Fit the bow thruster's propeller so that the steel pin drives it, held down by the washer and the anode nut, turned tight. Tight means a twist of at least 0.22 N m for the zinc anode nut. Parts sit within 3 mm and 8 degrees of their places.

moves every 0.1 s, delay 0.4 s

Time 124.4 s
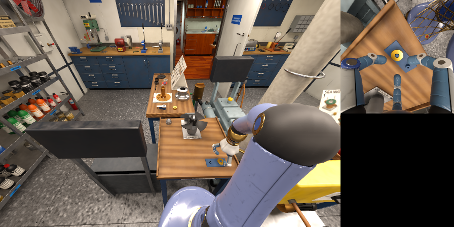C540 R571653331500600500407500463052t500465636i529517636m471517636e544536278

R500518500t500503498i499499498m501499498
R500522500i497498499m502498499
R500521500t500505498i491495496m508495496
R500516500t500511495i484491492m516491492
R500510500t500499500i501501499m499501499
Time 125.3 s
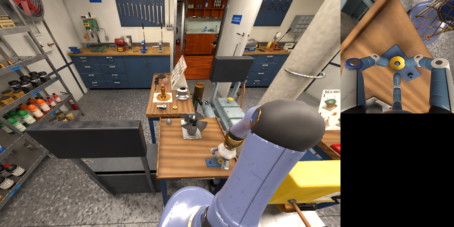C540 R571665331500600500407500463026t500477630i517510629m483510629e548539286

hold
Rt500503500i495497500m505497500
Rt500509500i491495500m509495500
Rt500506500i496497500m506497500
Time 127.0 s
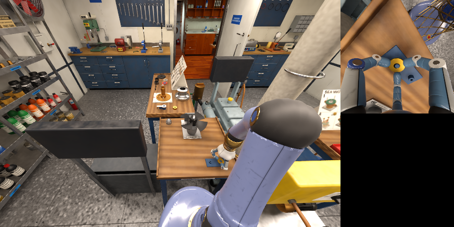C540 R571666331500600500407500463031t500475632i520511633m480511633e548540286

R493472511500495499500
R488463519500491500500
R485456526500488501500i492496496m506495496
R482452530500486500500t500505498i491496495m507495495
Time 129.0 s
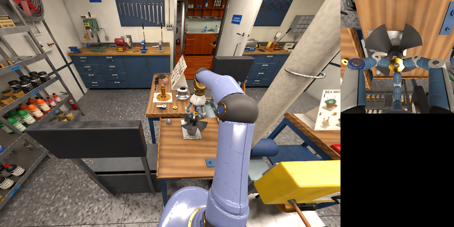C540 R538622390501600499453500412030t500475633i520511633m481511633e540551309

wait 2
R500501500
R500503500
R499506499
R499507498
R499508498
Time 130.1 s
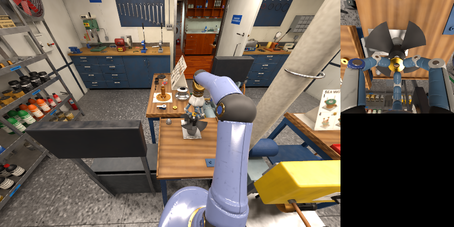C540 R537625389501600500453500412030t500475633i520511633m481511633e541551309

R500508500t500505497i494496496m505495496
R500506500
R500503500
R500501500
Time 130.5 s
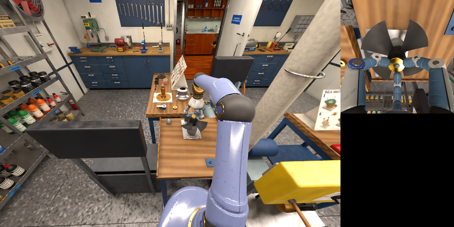C540 R537629389501600499453500412030t500475633i520511633m481511633e541552310

hold
hold
hold
R500499500t500503498i497498498m502498498
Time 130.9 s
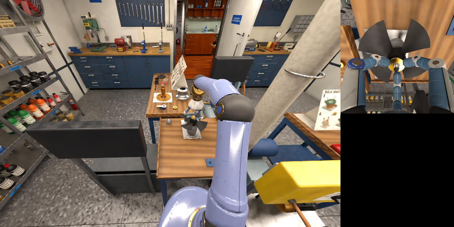C540 R537631389501600499453500412030t500475633i520510633m481511633e541552311

R500498500t500501500i499500500m501500500
R500494500t500499500i501501500m499501500
R499490500t500498500i502501500m498501500
R494486503500499500500t500497500i503501500m497501500
R487484508500497500500t500493500i507504500m492504500
R475489515500495500500t500493502i509506503m491506503
R463496522500494501500
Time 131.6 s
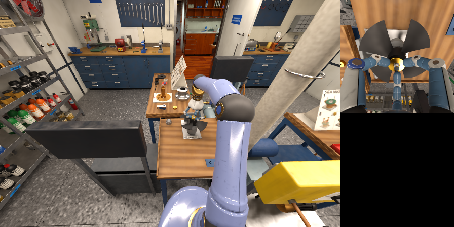C540 R537630389501600499453500412031t500474633i520511633m481511633e541552310

R454503527500492501500i504503502
R450507529501491500500t500499501m498501501
R450508529501491500500
R452509528501491501500
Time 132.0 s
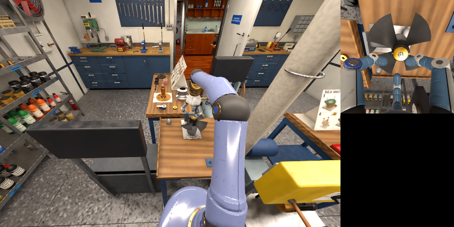C540 R527624396500600499459499409050t500467635i529516635m472516635e537557316

R463515522501492501500
R473520516501494500500
R481523511501494500500e475549516
R485531508501493500500e489523508
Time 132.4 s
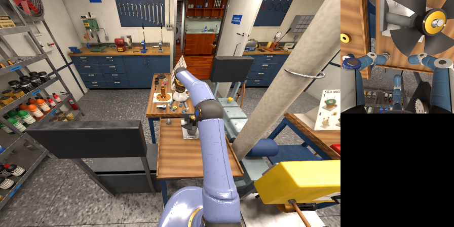C540 R509627407500600499470499405053t500466636i530517636m470517636e524575330

R489536505501493500500e501498501
R494529503501494501500e504493499
R497520502500496501500e503498499
R499509501e503499500
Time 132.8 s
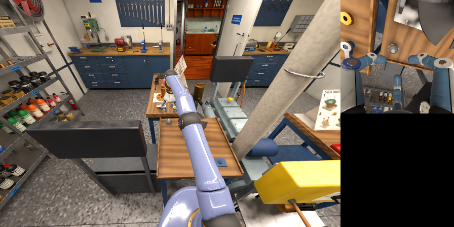C540 R498635413500600500479500402053t500466636i530517636m470517636e515592336

hold
R500500500501500500500
hold
hold
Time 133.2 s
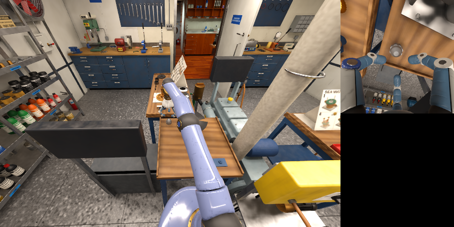C540 R495647414500600500487500401053t500466636i530517636m470517636e516591336

hold
hold
R500505501
R501511501
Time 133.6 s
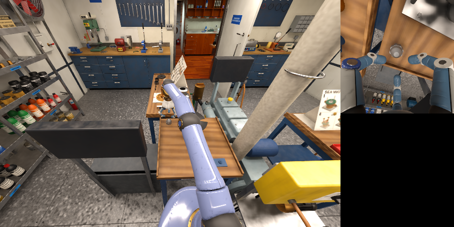C540 R495647414500600500487500401053t500466636i530517636m470517636e517590336

R501520502
R502525502
R502528502
R501526501500500500500
R500522501
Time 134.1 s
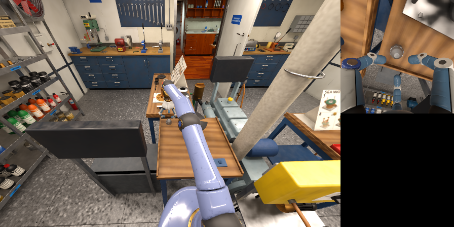C540 R495651415500600500487500401053t500466636i530517636m470517636e517591336

R500517501
R500512500
R501507499
R500503500
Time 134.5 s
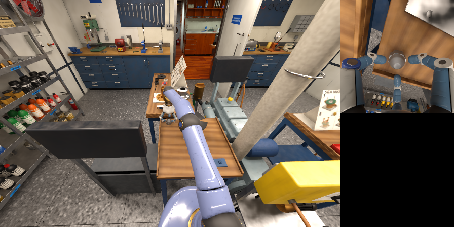C540 R496662415500600500487500401053t500466636i530517636m470517636e518594338

hold
hold
hold
Rt500503498i498499497m502499497
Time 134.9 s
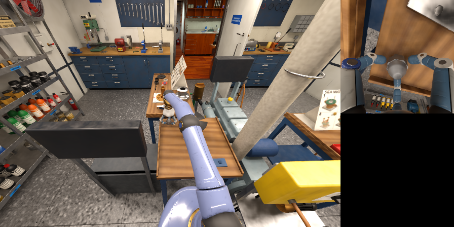C540 R496667416500600500487500401053t500466636i530517636m470517636e518595338

Rt500509497i493496497m507496497
Rt500512497i490495497m510494497
Rt500500499i498499500m502499500
Rt500503496i493496495m507496495
Rt500508493i487492490m513492490
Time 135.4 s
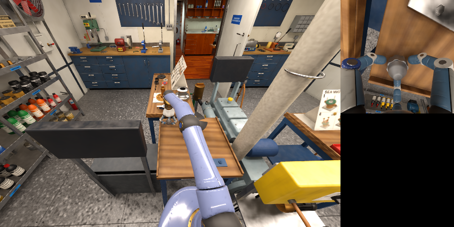C540 R496667416500600500487500401050t500467635i529516634m471517634e518595338

Rt500512493i483491488m516490488
Ri485492491m515492491
Rt500511495
hold
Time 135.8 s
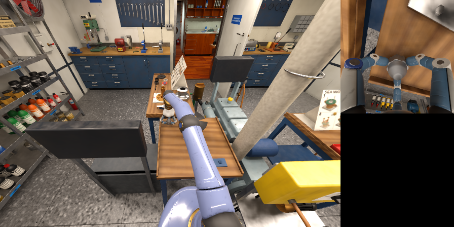C540 R496667416500600500487500401041t500471632i525514633m475514632e518595338

hold
hold
hold
R501497500
hold
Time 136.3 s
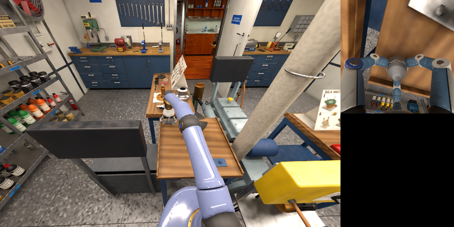C540 R496667416500600500487500401039t500472632i524514631m476513631e518595338

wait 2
R500495500
R500489500i486491492
R501479499
R502469498500501500500
R504456498500502500500
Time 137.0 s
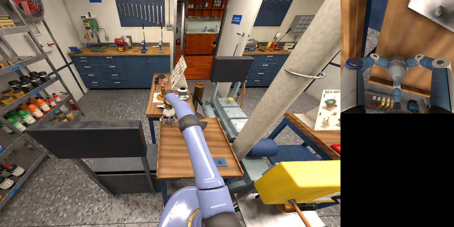C540 R496667416500600500487500401039t500472632i524514631m476513631e518595338

R505449497
R506449496500502500500
R507452496
R511459494499502500500
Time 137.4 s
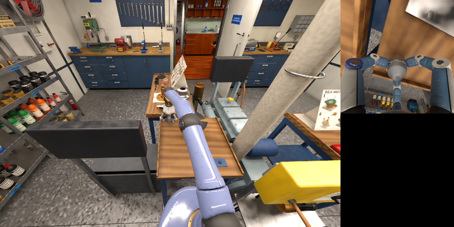C540 R497657415500600500486500401039t500472632i524513631m476513631e518591336

R516470490
R519476487500501499500
R526477483500502499500
R537480477i487490491
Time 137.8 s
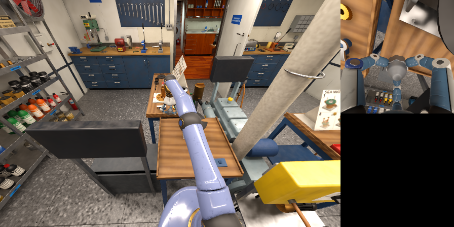C540 R500634414499600501483500401039t500472632i524513631m476513631e517590336

R546484472500502500500
R549486469500502500500
R546489471499502500500
R541492475499502500500
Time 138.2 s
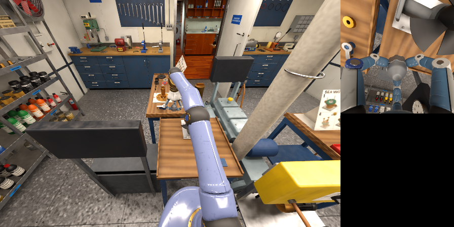C540 R511625406500600500481500402039t500472632i524513631m476513631e528570327

R534495479499502500500
R524497485
R514498492
R506499497
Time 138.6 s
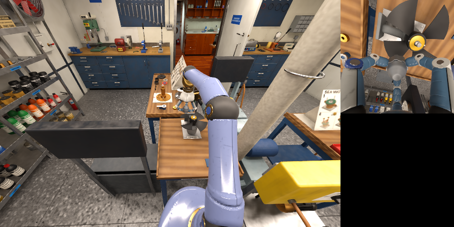C540 R528621395500600501478501402039t500472632i524513631m476513631e539554313

hold
hold
hold
hold
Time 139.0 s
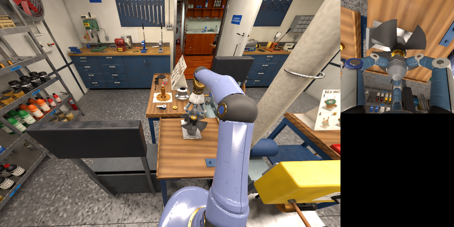C540 R537621390500600500477500403039t500472632i524513631m476513631e542551309

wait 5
R500500499
hold
R500499500
hold
hold
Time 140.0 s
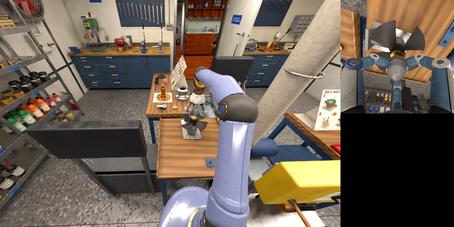C540 R537621390500600500477500403039t500472632i524513631m476513631e542551309

R500499499
R500501499
R500503500
R500505500
R500506500
R500506499
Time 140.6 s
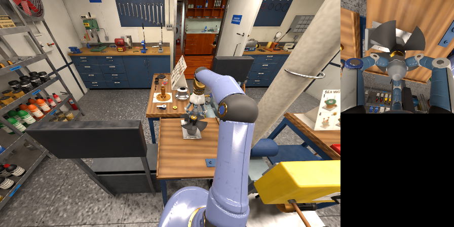C540 R537621390500600500477500403039t500472632i524513631m476513631e542551309

R500505499
R500504500
R500503500
R500503500
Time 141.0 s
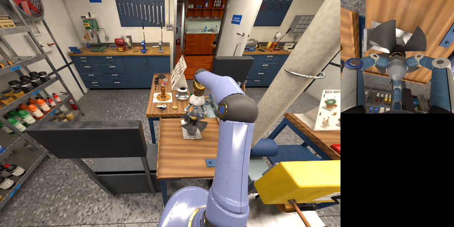C540 R537625390500600500477500403039t500472632i524513631m476513631e542551309

R500502499
hold
R500500500
Rm514491491
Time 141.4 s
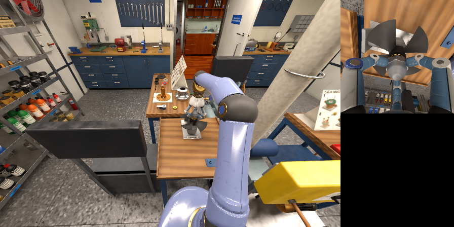C540 R537626390500600500477500403039t500472632i524513631m476513631e542552310

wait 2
R500500500500514500500t500510495i488491492m512492493
R500500500500530500500t500508496i490492494m510493494
R500500500500544500500t500507497i491493495m509494496
R500500500500553500500t500506497i492494495m508495496
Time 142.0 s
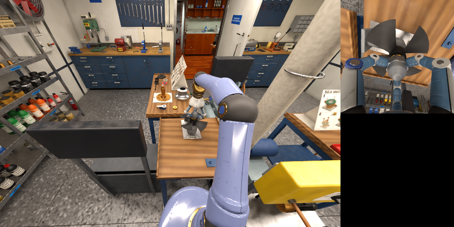C540 R537627390500600500477500403039t500472632i524513631m476513631e542552310

R500500500500558500500i493494496m507495497
R500500500499559500500t500505498m506495497
R501500500499559501500i494495497
R501500500500559500500i494496497m505496497
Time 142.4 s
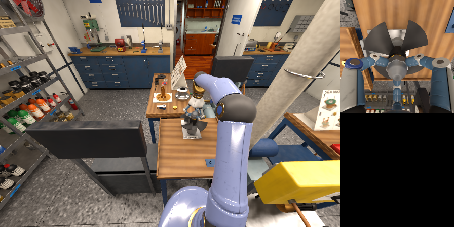C540 R537627390500600501433501425040t500472632i525512632m476513631e539551309

R501500500500559500500
R501500499500559500500
R501500499500559500500
R500500500500558500500e487501501
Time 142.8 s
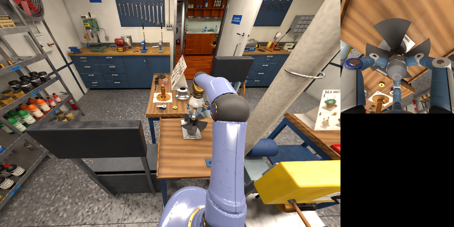C540 R537627390500600500400500503040t500471632i525512632m476513631e535551309

R500500500500559500500
R500500499500559500500
R500500499500559500500
R500500500500558500500
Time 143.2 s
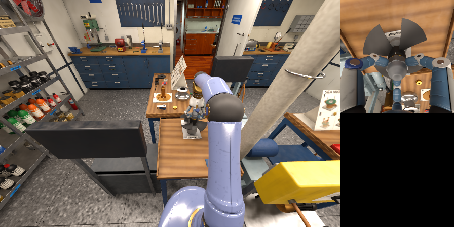C540 R537627390500600500438500579040t500472631i525513632m476514631e531551310

R500500500500558500500
R500500500500559500500
R500500500500559500500
R500500500500559499500
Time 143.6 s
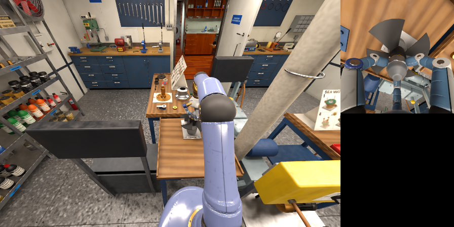C540 R537627390500600500531500595040t500472632i525512632m476514631e526552310

R500500500500559499500
R500500500500558500500
R500500500500558500500
R500500500500559499500e485506502
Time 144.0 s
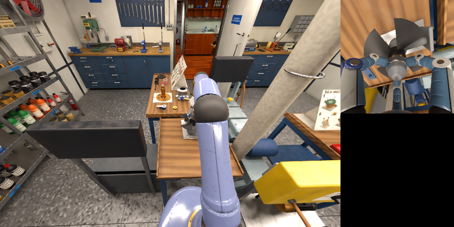C540 R537627390500600500588500547040t500471632i525512632m476513631e522553311

R500500500500559499500
R500500500500557500500
R501500500500549500500i494497497m504495497
R501500501500538499500
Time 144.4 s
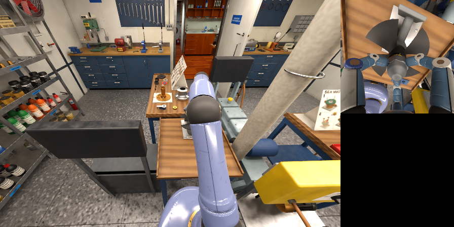C540 R537627390500600500588500453040t500471632i525512632m476513631e517554312

R501500501500521499500
R500500500500508500500
hold
hold
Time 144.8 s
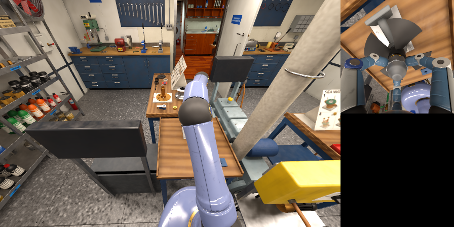C540 R538627390500600500535500406040t500472632i524513632m475513631e513556312

R501500500500497500500t500503499i496497498m504497498
R501500500500494500500t500501499i499499499m502499499
R500500500500488500500t500499500i501500500m500501500
R500500500499480500500t500499500i502500500m499501500
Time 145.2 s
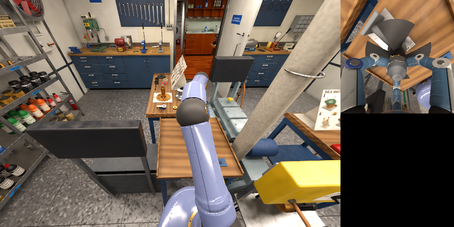C540 R537627390500600501528501404040t500472632i524513632m475513631e513556312

R500500500499464500500t500498500i502501500m499501501
R500500500500449500500t500498501i502501501m498501502
R501500500501442500500t500497501i502501502m498502503
R501500500500441500500t500498502
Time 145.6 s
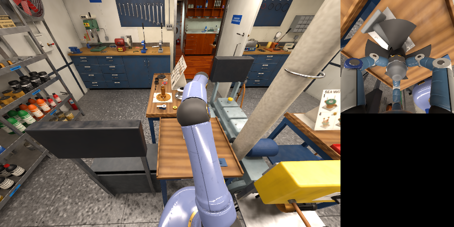C540 R538627390500600501541501409042t500471632i525514632m474513631e514556312

R500500500500441500500i502501502m500501501
R500499500500441501500i501501501m500501500
R500499499500441501500
R500499500500441500500
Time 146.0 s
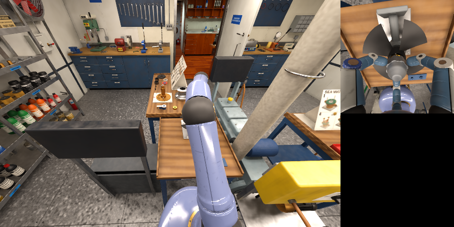C540 R538627390500600500592500461048t500468632i527515633m471515634e519554311

R500499500500441500500t500499501
R500500500500441500500e507499500
R500500500500440500500
R500500500500441500500
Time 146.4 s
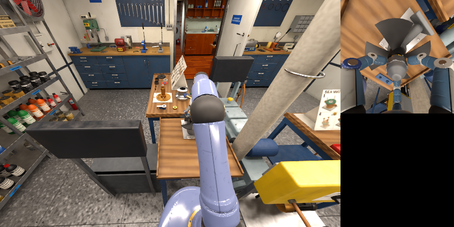C540 R538627390500600500589500546050t500467634i528516634m471516634e524552310

R500499500500441500500
R500499500500441500500
R500499500500440500500
R500500500499441500500
